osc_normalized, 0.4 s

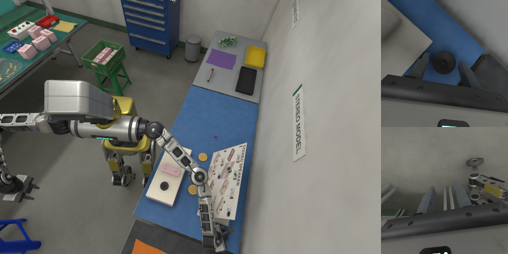R 330 -360 953, 0 0 -100, -100 1 0, 40. L 455 627 816, -14 51 -85, 96 26 0, 63. Base. Camera 483 355 1932, -54 4 -84, -5 100 8

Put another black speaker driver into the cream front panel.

[0.000, 0.000, 0.000, 0.000, 0.000, 0.000, 0.27, 0.000, 0.001, 0.018, 0.000, 0.000, 0.000, 0.36, 0.000, 0.000, 0.000]
